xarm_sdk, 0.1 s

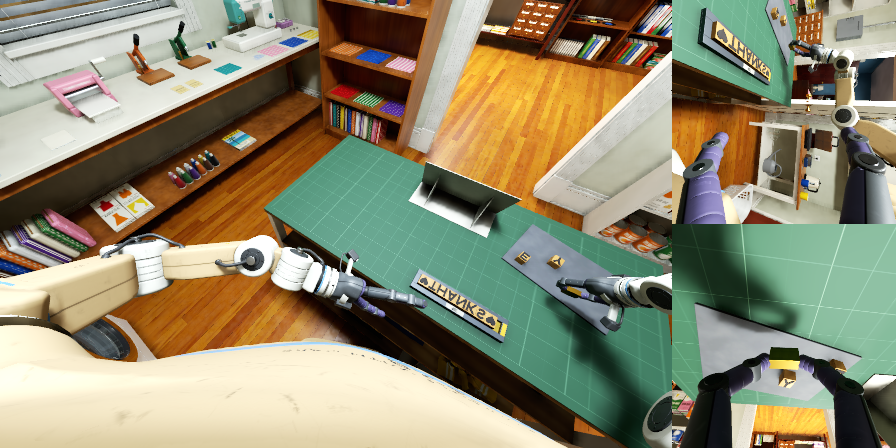R 394 -595 935, 34 -14 -93, 38 93 0, 27, tips 0 -22 145, 0 22 145. L 229 -94 1051, -8 -94 -34, -3 -34 94, 126, tips 0 75 146, 0 -74 147. Base. Head 10 55. Camera 85 9 1543, 56 10 -82, 17 -98 0
right.set_servo_cartesian([393.6, -595.3, 934.8, -179.8, 21.7, 157.9])
right.set_gripper_position(183)
right.move_thumb(0.0, -22.0, 144.8)
right.move_index(0.0, 21.8, 145.5)
left.set_servo_cartesian([229.5, -94.2, 1051.4, 110.0, -0.4, -4.9])
left.set_gripper_position(850)
left.move_thumb(0.0, 74.5, 146.0)
left.move_index(0.0, -74.0, 146.6)
base.move(0.0, 0.0, 0.0)
head.move(10.0, 55.0)

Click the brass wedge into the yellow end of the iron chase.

right.set_servo_cartesian([364.2, -544.0, 938.5, -183.4, 20.5, 132.0])
right.set_gripper_position(83)
right.move_thumb(0.0, 3.2, 134.0)
right.move_index(0.0, -14.4, 127.5)
left.set_servo_cartesian([229.7, -93.9, 1051.4, 110.0, -0.4, -4.8])
left.move_index(0.0, -74.1, 146.5)
base.move(-0.1, -0.1, 0.0)
head.move(9.9, 55.0)
